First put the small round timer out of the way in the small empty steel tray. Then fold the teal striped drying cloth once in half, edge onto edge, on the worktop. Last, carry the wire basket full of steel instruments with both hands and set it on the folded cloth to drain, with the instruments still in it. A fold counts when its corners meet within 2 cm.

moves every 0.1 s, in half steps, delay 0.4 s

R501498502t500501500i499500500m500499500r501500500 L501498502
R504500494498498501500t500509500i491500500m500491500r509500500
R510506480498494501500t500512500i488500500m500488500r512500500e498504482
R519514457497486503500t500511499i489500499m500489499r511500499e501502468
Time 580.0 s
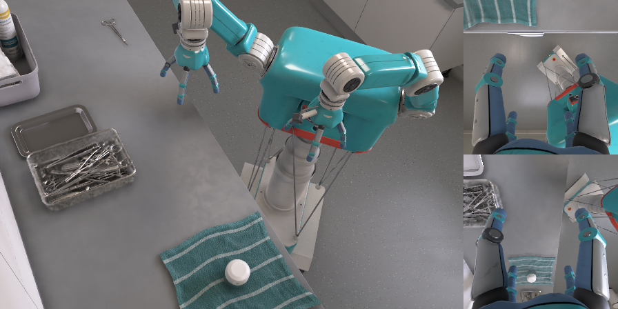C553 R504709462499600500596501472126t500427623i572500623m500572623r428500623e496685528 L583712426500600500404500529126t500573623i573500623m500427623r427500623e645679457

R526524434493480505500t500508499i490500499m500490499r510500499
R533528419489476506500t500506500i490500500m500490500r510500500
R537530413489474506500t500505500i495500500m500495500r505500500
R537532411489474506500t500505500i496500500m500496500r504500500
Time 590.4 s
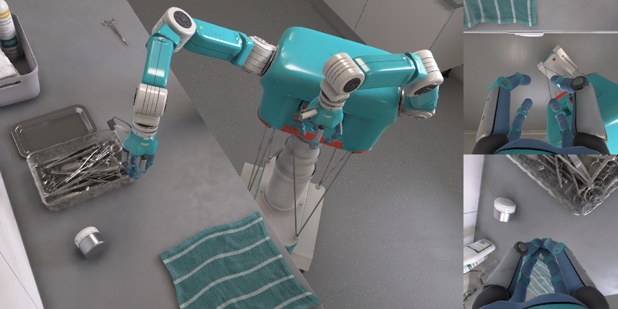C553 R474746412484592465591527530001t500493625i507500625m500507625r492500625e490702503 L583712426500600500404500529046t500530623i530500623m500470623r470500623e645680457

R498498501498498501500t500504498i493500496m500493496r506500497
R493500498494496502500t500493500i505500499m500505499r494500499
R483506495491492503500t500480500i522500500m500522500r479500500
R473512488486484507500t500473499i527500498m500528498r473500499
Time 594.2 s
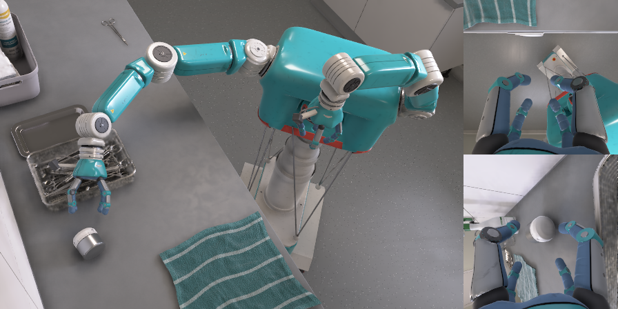C553 R446763390502555416555569546082t500450624i544500623m500546623r442500623e482732497 L583712426500600500404500529046t500530623i530500623m500470623r470500623e645680457

R499512479
R500512483
R500510489
R502504495
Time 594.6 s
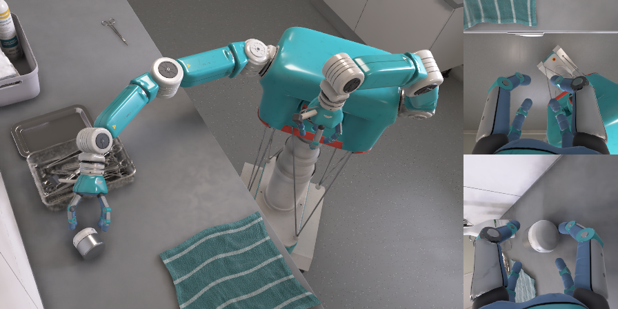C553 R447768382500556417555569547082t500450624i544500623m500546623r442500623e487736486 L583712426500600500404500529046t500530623i530500623m500470623r470500623e645680457

R502500499
hold
hold
hold
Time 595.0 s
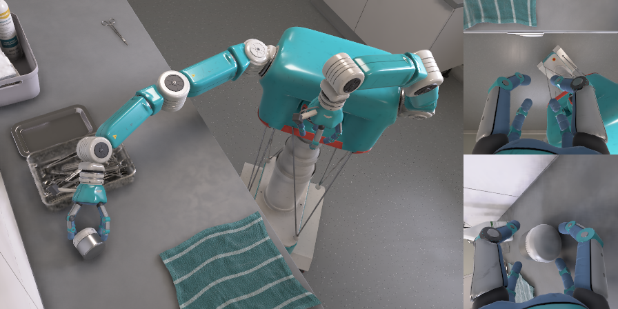C553 R447771378500556417555569547082t500450624i544500623m500546623r442500623e491740480 L583712426500600500404500529046t500530623i530500623m500470623r470500623e645680457

Rt500517500
Rt500514501
Rt500514501
Rt500513500
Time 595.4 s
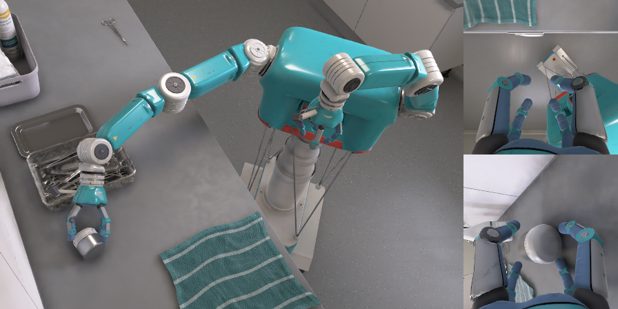C553 R447771378500556417555569547082t500450624i544500623m500546623r442500623e492740480 L583712426500600500404500529046t500530623i530500623m500470623r470500623e645680457

Rt500513499
Rt500514498
Rt500515497
Rt500515496
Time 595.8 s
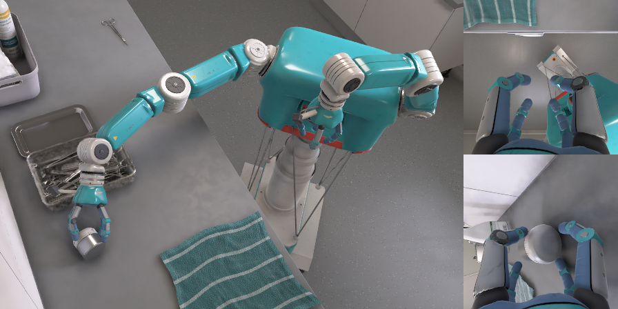C553 R447771378500556417556569547064t500468625i544500623m500546623r442500623e492740480 L583712426500600500404500529046t500530623i530500623m500470623r470500623e645680457

Rt500516495
Rt500517493
Rt500518492m500499499
Rt500517491m500497499
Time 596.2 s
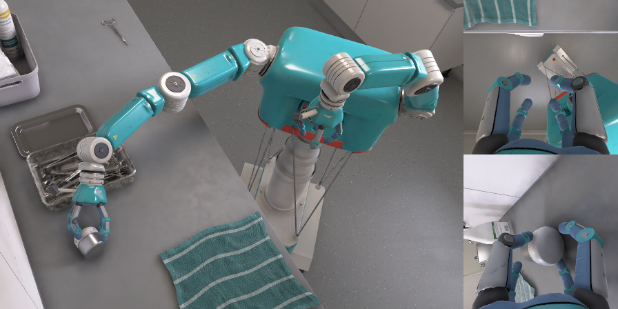C553 R447770378499556417556569546056t500477624i544500623m500546623r442500623e491739480 L583712426500600500404500529046t500530623i530500623m500470623r470500623e645680457

Rm500490499
R501512502t500514492m500489500
Rt500511494
Rt500509496
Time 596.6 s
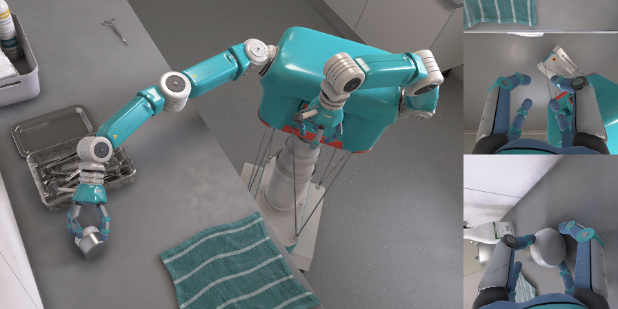C553 R447769378499555417555570545054t500482623i544500623m500549623r442500623e491739480 L583712426500600500404500529046t500530623i530500623m500470623r470500623e645680457

Rt500507497m500490500
Rt500507498
Rt500506499
hold
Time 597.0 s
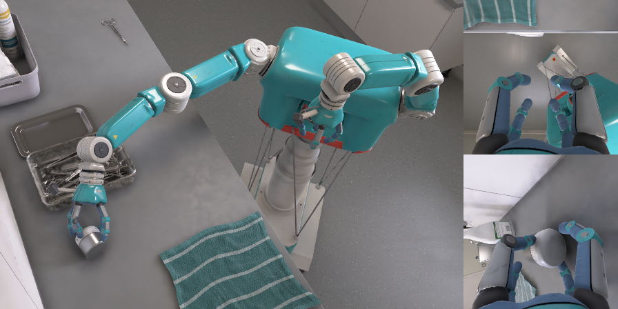C553 R447769378499555417556569546053t500481622i544500623m500548623r442500623e492739479 L583712427500600500404500529046t500530623i530500623m500470623r470500623e645680457

hold
hold
R501504502
R503498501
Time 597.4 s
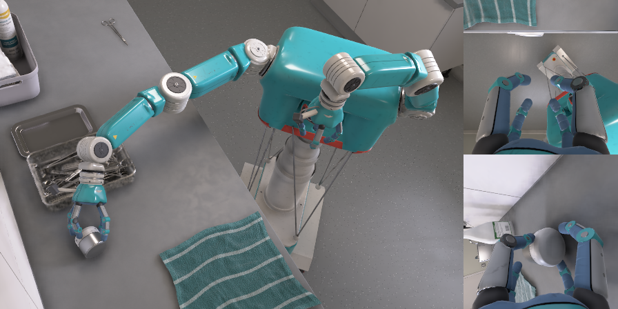C553 R447769378500556417556569546054t500478624i544500623m500546623r442500623e492739479 L583712427500600500404500529046t500530623i530500623m500470623r470500623e645680457

R503488503
R505476507503498503500
R508466512505496509500t500501499
R512460517509494514500t500500498
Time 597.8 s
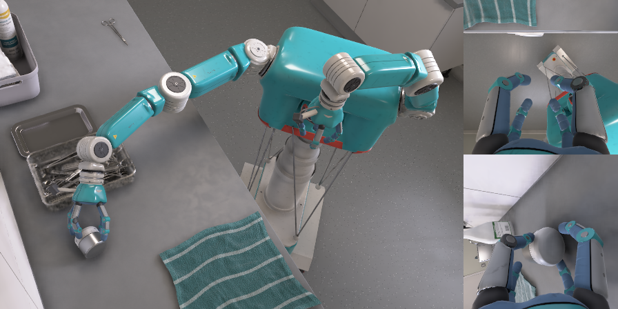C553 R447769378500556417556569546054t500479624i544500623m500546623r442500623e492739480 L583712426500600500404500529046t500530623i530500623m500470623r470500623e645680457

R515462520512490517500t500497500
R515466520513490519500
R514476516512492515500
R509484514508494510500
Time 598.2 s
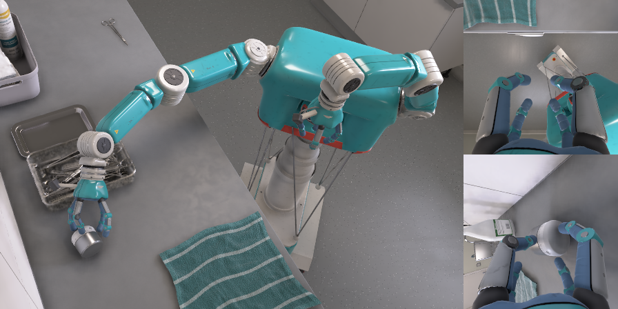C553 R448763380498560420550570551045t500482623i544500623m500540623r442500623e489733484 L583712426500600500404500529046t500530623i530500623m500470623r470500623e645680457

R503490508
hold
R503496501500500500500
hold
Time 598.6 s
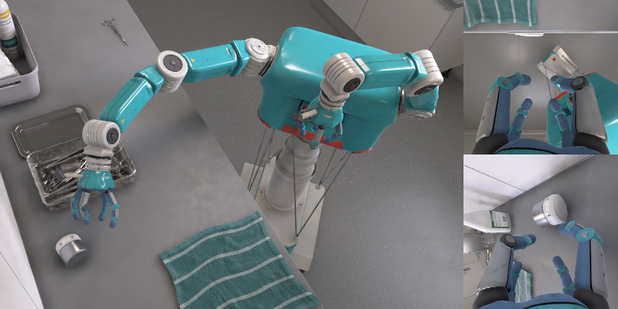C553 R451759384496566425538571559045t500480623i544500623m500539623r442500623e487726489 L583712426500600500404500529046t500530623i530500623m500470623r470500623e645680457

hold
hold
hold
hold
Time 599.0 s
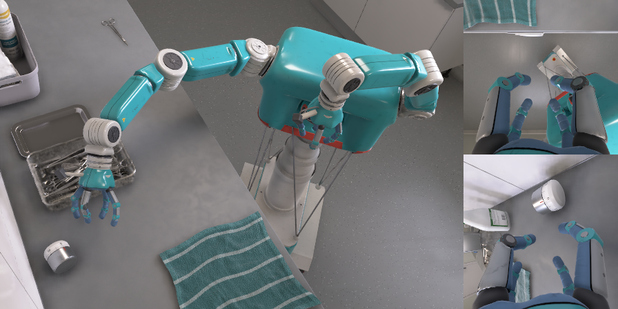C553 R451758384496566425538571560045t500480623i544500623m500539623r442500623e487726489 L583712426500600500404500529046t500530623i530500623m500470623r470500623e645680457

hold
hold
hold
hold
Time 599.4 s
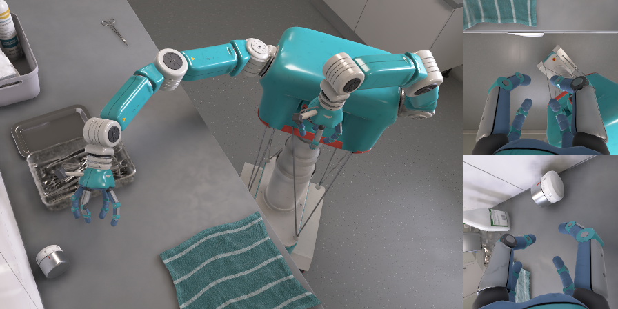C553 R451758384496566425538571560045t500480623i544500623m500539623r442500623e487726489 L583712426500600500404500529046t500530623i530500623m500470623r470500623e645680457

hold
hold
hold
L501500502
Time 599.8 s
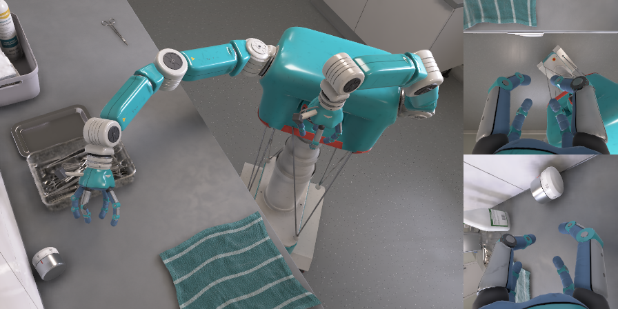C553 R451758384496566425538571560045t500480623i544500623m500539623r442500623e487726489 L583712426500600500404500529046t500530623i530500623m500470623r470500623e645680457

R501494502e503500497 L501506502e505514483
Re503504497 L501514502e508526474
Re501512497 L502520499e507530477
Re499514498 L500522500e505532479
Re501516497 L501528502e504538480
R501494502e501520497 L501532502e504542480
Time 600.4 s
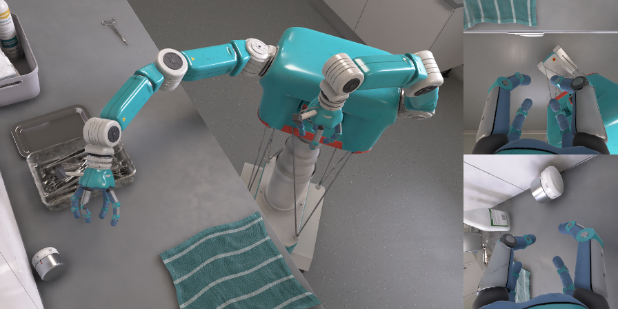C553 R451758384496566425538571560045t500480623i544500623m500539623r442500623e488726488 L583714427500600500404500529046t500530623i530500623m500470623r470500623e646682454

Re501522496 L501536502e505546477
Re502524495 L501538502e505546477
Re502524495 L501538502e504548480
Re502524495 L501536502e502548480
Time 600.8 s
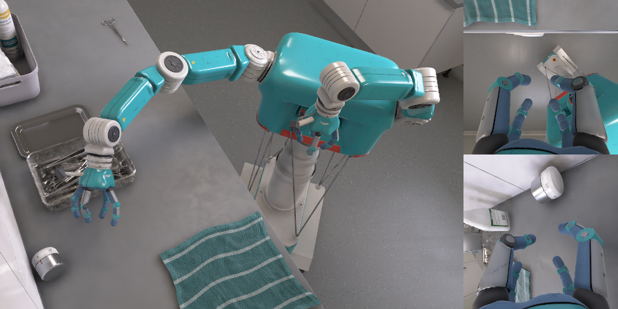C553 R451758384496566425538571560045t500480623i544500623m500539623r442500623e488730488 L583720426500600500404500529046t500530623i530500623m500470623r470500623e648691450

R501496502e504524492 L501534502e502546480
R501496502e504522492 L501532504e502544480
Re502520493 L501528504e502540480
R501498502e502518493 L501526502e500536483
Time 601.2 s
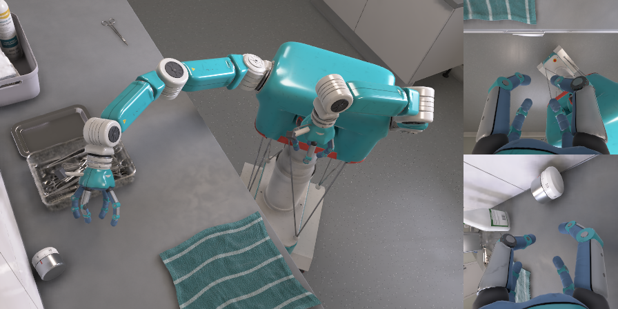C553 R451758384496566425538571560045t500480623i544500623m500539623r442500623e488735487 L583729426500600500404500529046t500530623i530500623m500470623r470500623e648701445

Re502514495 L501520502e501530485
R501500502 L503514503e499522485
L501506504e500518487
L501500504e499512490
